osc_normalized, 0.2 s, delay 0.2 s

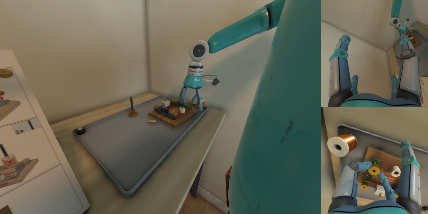R 323 -532 68, 7 -5 -100, 48 88 -1, 20, tips 0 -17 122, 76 0 122, 0 17 122, -75 0 122. L 339 -20 424, 28 -96 -7, -92 -25 -29, 126, tips 0 73 123, 73 0 123, 0 -73 123, -73 0 123. Base. Head -51 24. Camera 134 -73 251, 57 -71 -41, -78 -62 0

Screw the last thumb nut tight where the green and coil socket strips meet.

[0.001, 0.000, -0.025, 0.000, 0.000, 0.000, 0.92, 0.000, 0.000, 0.000, 0.000, 0.000, 0.000, 0.000, 0.006, 0.000, 0.000, 0.000, 0.000, 0.000, 0.000, 0.000, 0.000, 0.000, 0.000, -1.00, 0.000, 0.000, 0.000, 0.000, 0.000, 0.000, 0.000, 0.000, 0.000, 0.000, 0.000, 0.000, 0.000, 0.000, 0.000, 0.000, 0.000]
